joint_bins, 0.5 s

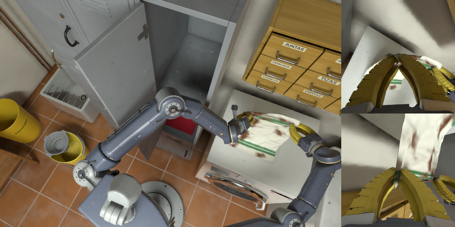R joints 77 45 -67 47 -70 73 90, 833 -389 1116, 51 73 -47, -83 56 -3, 0. L joints 118 -14 -134 85 69 -58 -172, 741 -172 1124, 84 -13 -52, 33 -64 69, 0. Camera 131 -128 2229, 31 25 -92, 60 -80 -1

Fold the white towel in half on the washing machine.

128 128 128 128 128 128 128 1 128 128 128 128 128 128 128 0
